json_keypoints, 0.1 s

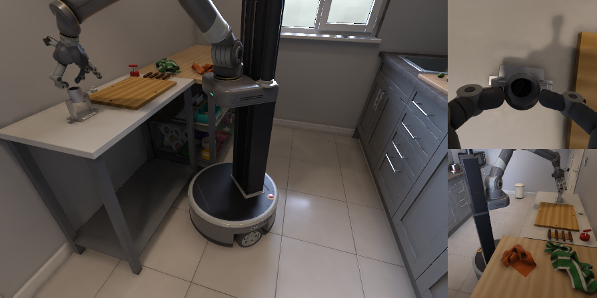R 712 -104 1005, 29 -23 -93, -60 -80 1, 39, tips 0 -33 158, 30 122 160, 0 29 160, -30 124 157. Base. Camera 479 989 1315, -32 -76 -56, -93 38 1
{"arm": {"points": [676.9, -76.1, 1116.7, 729.6, -80.4, 1005.1, 694.3, -127.0, 1005.5], "thumb": [0.0, -32.6, 157.7], "index": [30.3, 121.8, 159.6], "middle": [0.0, 29.2, 160.1], "ring": [-30.3, 124.0, 157.4]}, "base": [0.0, 0.0, 0.000]}

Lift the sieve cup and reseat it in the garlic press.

{"arm": {"points": [691.4, -81.8, 1119.1, 730.6, -85.6, 1002.5, 690.5, -122.7, 1003.1], "thumb": [0.0, -29.6, 157.7], "index": [30.3, 124.8, 156.6], "middle": [0.0, 28.2, 160.1], "ring": [-30.3, 124.3, 157.1]}, "base": [0.0, 0.0, -0.001]}
